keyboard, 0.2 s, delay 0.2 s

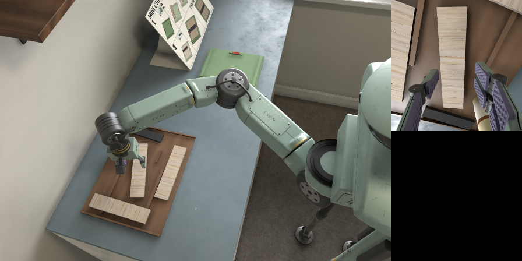R -295 962 484, 0 100 5, -100 0 -2, 57. Base. Camera 1031, -7 84 53, 100 8 0

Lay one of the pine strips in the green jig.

> d5 f13 w2 j2
